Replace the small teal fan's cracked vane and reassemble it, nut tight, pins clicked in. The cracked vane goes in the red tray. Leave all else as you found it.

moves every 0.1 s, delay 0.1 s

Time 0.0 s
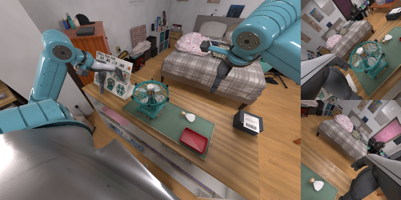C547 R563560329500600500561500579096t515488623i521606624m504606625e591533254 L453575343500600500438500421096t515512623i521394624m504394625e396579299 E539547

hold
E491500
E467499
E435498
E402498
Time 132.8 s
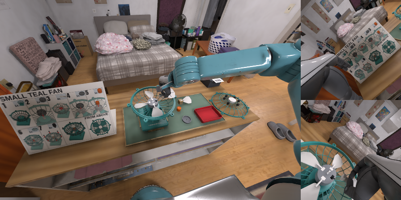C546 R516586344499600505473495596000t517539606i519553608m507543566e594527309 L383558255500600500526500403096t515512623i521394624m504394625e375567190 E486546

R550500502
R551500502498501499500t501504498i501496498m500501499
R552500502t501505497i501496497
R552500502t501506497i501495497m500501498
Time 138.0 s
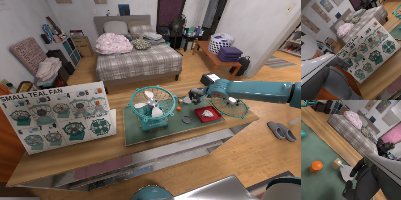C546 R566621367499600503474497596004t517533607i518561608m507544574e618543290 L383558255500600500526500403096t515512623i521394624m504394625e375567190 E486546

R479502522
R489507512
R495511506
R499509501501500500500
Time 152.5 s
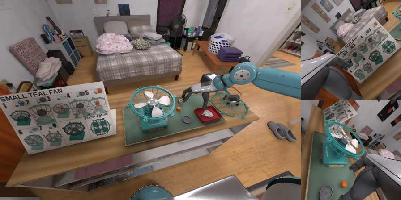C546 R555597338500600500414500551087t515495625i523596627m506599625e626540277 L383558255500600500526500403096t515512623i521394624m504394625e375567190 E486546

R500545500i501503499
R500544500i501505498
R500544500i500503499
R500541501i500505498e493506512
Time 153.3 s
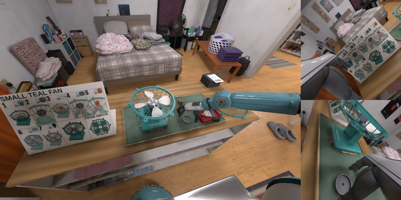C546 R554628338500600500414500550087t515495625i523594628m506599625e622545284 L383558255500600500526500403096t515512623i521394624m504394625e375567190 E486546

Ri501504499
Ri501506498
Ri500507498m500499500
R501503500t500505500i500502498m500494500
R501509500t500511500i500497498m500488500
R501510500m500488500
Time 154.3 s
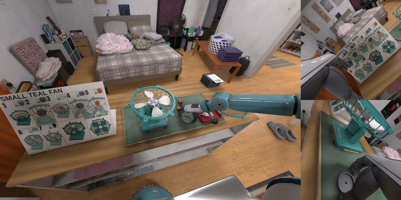C546 R554631338500600501414499550065t515509624i524591626m506585626e621547285 L383558255500600500526500403096t515512623i521394624m504394625e375567190 E486546

Rt500509500i500489500m500494500
Rt500498500m500499500
Rt500501500i500501500m500497499
Rt500505499i500500499m500494499
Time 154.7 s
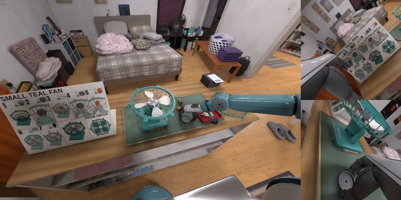C546 R554631338500600501414499550050t515515625i524580626m506580626e621547285 L383558255500600500526500403096t515512623i521394624m504394625e375567190 E486546

Rt501509498i500498499m500493498
R501496499t501508499m500494499
R501486499t501509499i499494500m500491499
R500469500t500509499m500492499
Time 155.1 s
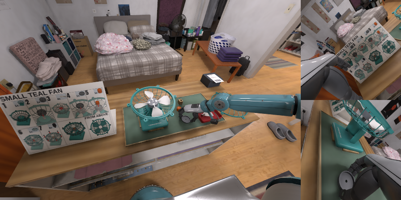C546 R555631338500600500414500550049t516516624i524581625m506579625e621547285 L383558255500600500526500403096t515512623i521394624m504394625e375567190 E486546

R500455500t500510499
R499444500i500496500m500494499
R499438500
R500438500
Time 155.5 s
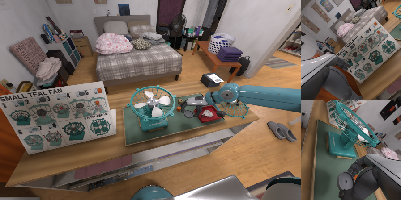C546 R555614338500600501414500550048t516515624i524579625m506578625e625543280 L383558255500600500526500403096t515512623i521394624m504394625e375567190 E486546

R499443500
R495453500
R488465501
R478477502
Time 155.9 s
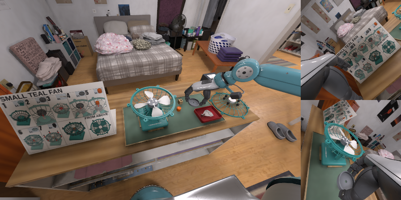C546 R554590338500600501414500551048t516516624i524579625m506578626e626539277 L383558255500600500526500403096t515512623i521394624m504394625e375567190 E486546

R468488502e488490523
R455495503500499500500
R444498504
R437500504
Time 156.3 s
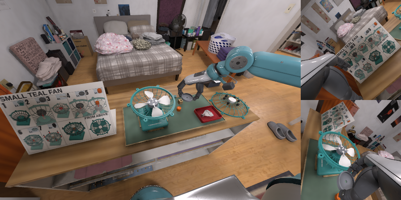C546 R541583339501600500413500550048t516516624i524579625m506578626e621535286 L383558254500600500526500403096t515512623i521394624m504394625e375567190 E486546

R435501505
R439501504
R445500503
R458501503e465494522
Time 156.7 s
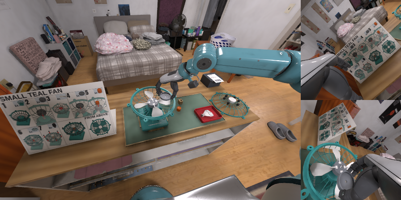C546 R515583340501600500413501550048t516516624i524579625m506578626e603532304 L383558254500600500526500403096t515512623i521394624m504394625e375567190 E486546

R472504502
R485509501
R494515501
R499513501
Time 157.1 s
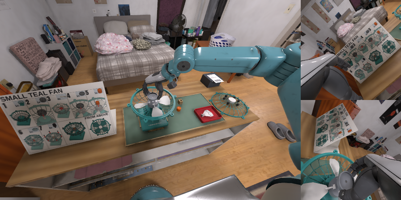C546 R501585341500600500413500550048t516516624i524579625m506578626e592532311 L383558255500600500526500403096t515512623i521394624m504394625e375567190 E486546

R500506500
hold
hold
hold
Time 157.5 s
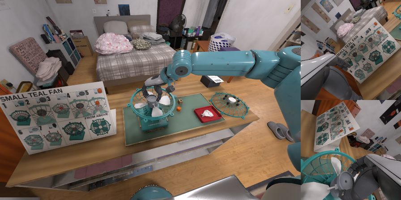C546 R501589341500600500413500550048t516516624i524579625m506578626e592533311 L383558255500600500526500403096t515512623i521394624m504394625e375567190 E486546

R501501500
R503502500
R504503500
R503504500
R501506500
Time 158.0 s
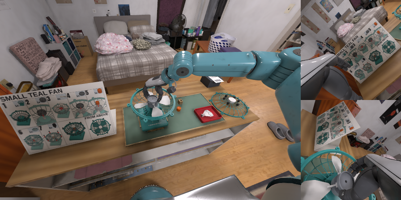C546 R502590341500600500413500550048t516516624i524579625m506578626e593534311 L383558255500600500526500403096t515512623i521394624m504394625e375567190 E486546

R500506500
R500506500
R500505500
R500505500
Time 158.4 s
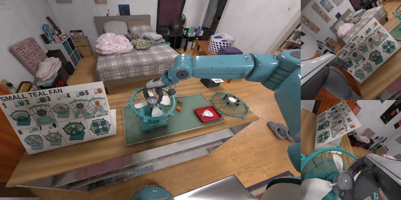C546 R502592341500600500413500550048t516516624i524579625m506578626e593535311 L383558255500600500526500403096t515512623i521394624m504394625e375567190 E486546

hold
hold
hold
Rt500506499i499498499m500496499
Rt500501500i500499500m500499500
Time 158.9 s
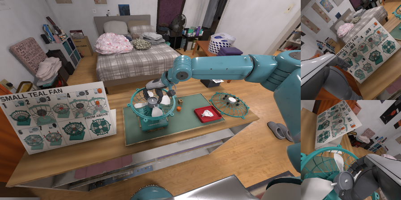C546 R502593341500600500413500550048t516516624i524579625m506578626e593536311 L383558255500600500526500403096t515512623i521394624m504394625e375567190 E486546

Rt500499500i500501500m500501500
Rt500499500i500502500m500502500
Rt500498500i500503500m500503500
Rt500497500i500503500m500503500
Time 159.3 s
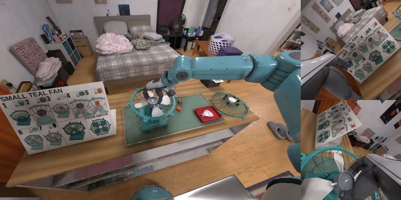C546 R502593341500600500413500550051t516514624i524581625m506579626e593536311 L383558255500600500526500403096t515512623i521394624m504394625e375567190 E486546

Rt500494500i500505500m500506500
Ri500503500
Rt500497500
hold
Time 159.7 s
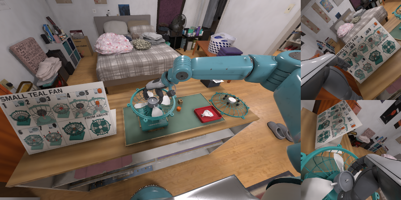C546 R502593341500600500413500550061t515509624i524585625m506585626e593536311 L383558255500600500526500403096t515512623i521394624m504394625e375567190 E486546

R500495500
R500486500
R501479501
R504478502
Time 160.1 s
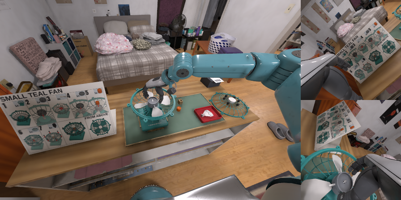C546 R502589341500600500413500550062t515508624i524585625m506586626e593535311 L383558255500600500526500403096t515512623i521394624m504394625e375567190 E486546

R511483504
R521491508e514494491
R533497512
R546499517
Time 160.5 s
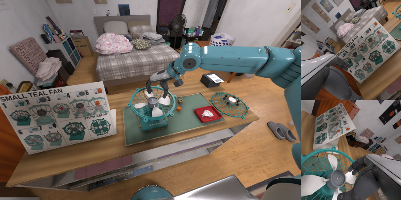C546 R508584344500600500413500550063t515508624i524585625m506586626e597532308 L383558255500600500526500403096t515512623i521394624m504394625e375567190 E486546

R554500520
R558500521
R555501520
R547503517
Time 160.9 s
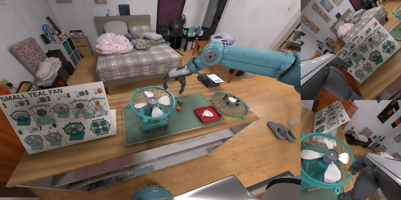C546 R531584352500600500413500550063t515508624i524585625m506586626e609535300 L383558255500600500526500403096t515512623i521394624m504394625e375567190 E486546

R536509513
R525517510
R515527506500501500500e503505497
R507536503
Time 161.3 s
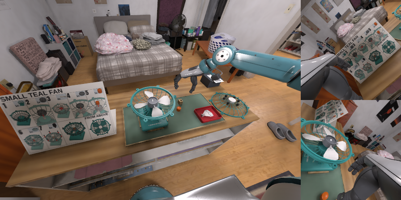C546 R545589357500600500413500550063t515508624i524585625m506586626e614538294 L383558255500600500526500403096t515512623i521394624m504394625e375567190 E486546

R502542501
R500546500
R500547500
R500546500
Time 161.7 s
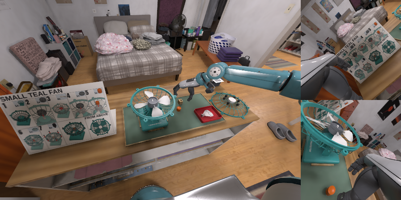C546 R546607358500600500414500550063t515508624i524585625m506586626e614542295 L383558255500600500526500403096t515512623i521394624m504394625e375567190 E486546

R501541501
R500532500e494509505
R500521500
R500509500
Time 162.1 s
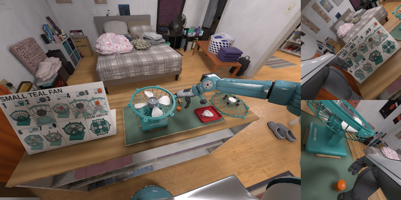C546 R546622358500600500413500550063t515508624i524585625m506586626e611548297 L383558255500600500526500403096t515512623i521394624m504394625e375567190 E486546

hold
hold
hold
R500508499t500506500i500495500m500495500
R500516499t500511500i500489500m500489500
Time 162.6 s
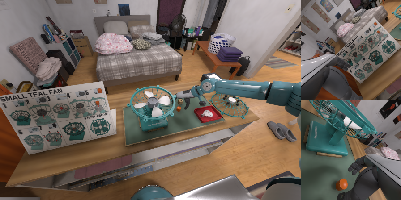C546 R546624358500600500414500550063t515508624i524585625m506586626e611548297 L383558255500600500526500403096t515512623i521394624m504394625e375567190 E486546

R500515499t500512500i500488500m500488500
R500509500t500511500i500488500m500487500
R500504500t500510500i500488500m500487500
Rt500509500i500488500m500487500
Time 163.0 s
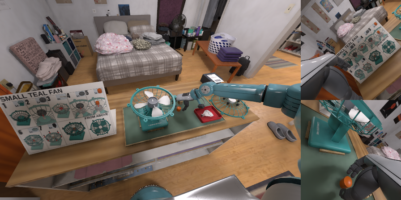C546 R546629358500600500414500550038t516520624i524573625m506573626e610551298 L383558255500600500526500403096t515512623i521394624m504394625e375567190 E486546

Rt500510500i500488500m500488500
Ri500494500m500497499
Rt500504499i499499499m500497498
Rt501512496i498496497m500494496
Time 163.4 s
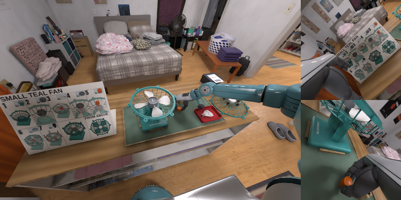C546 R546629358500600500414500550022t515526625i525562626m507563627e610551298 L383558255500600500526500403096t515512623i521394624m504394625e375567190 E486546

Rt502518494i498492497m499490496
R500499500t502520494i499491497m499490496
R500492500500498500500t501520494i499490497m499489496
R500482500500494500500
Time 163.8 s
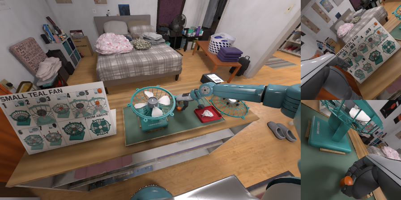C546 R546629357500600500414500550020t516527624i524563625m506563625e610551298 L383558255500600500526500403096t515512623i521394624m504394625e375567190 E486546

R500471500500485500500
R500461500500477500500i498490497
R500450501500468500500e492488510
R499442501499462500500e485484515
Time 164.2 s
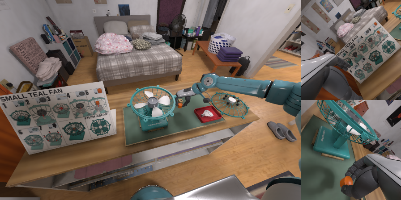C546 R546618357500600500405500532020t516527624i524562625m506562626e610549298 L383558255500600500526500403096t515512623i521394624m504394625e375567190 E486546

R498439500499460500500e479483519
R499441499500461500500e474482523
R499448499500465500500
R496457499499469500500
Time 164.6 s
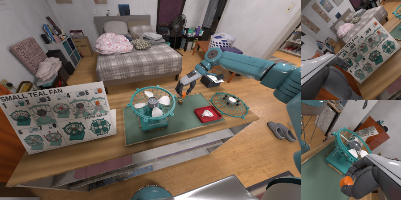C546 R546594357500600501402500478020t516527624i524562625m506562626e603542305 L383558255500600500526500403096t515512623i521394624m504394625e375567190 E486546

R490471497499471499500
R483482494499471499500
R475492491500469499500
R468498489500466499500e459495516
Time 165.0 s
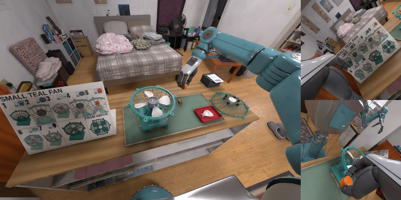C546 R542580356500600500421500438020t516527624i524562625m506562626e590537312 L383558255500600500526500403096t515512623i521394624m504394625e375567190 E486546

R462500486500461499500e452495515
R457499484500456500500e446496513
R455500483500454500500e443494509
R455501484500454500500e439481504
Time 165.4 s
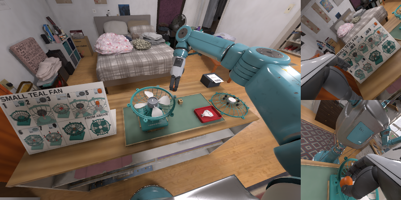C546 R527580350500600500467500406020t516527624i524562625m506562626e571536318 L383558255500600500526500403096t515512623i521394624m504394625e375567190 E486546

R458500484500457500500e441473498
R462499485500461500500e445475493
R469500488500468500500e455483491
R476501492500475500500e466490491
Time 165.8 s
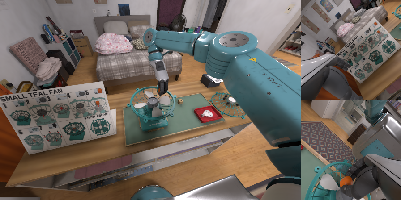C546 R509580343500600500529500404020t516527624i524562625m506562626e547527317 L383558255500600500526500403096t515512623i521394624m504394625e375567190 E486546

R484505495500484500500e479498494
R491510497500491500500e489503497
R496515498500496500500e495506500
R499516499
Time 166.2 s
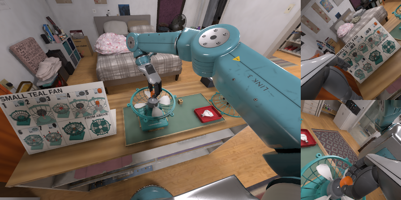C546 R502582340501600500553500415020t516527624i524562625m506562626e536525314 L383558255500600500526500403096t515512623i521394624m504394625e375567190 E486546

R500511500
hold
hold
R500500500
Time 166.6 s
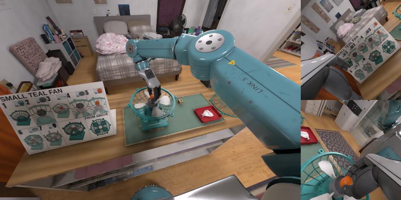C546 R501586340500600500554500416020t516527624i524562625m506562626e536527315 L383558255500600500526500403096t515512623i521394624m504394625e375567190 E486546

hold
R500501500
R501503500
R501505500
R501506501
R500506501
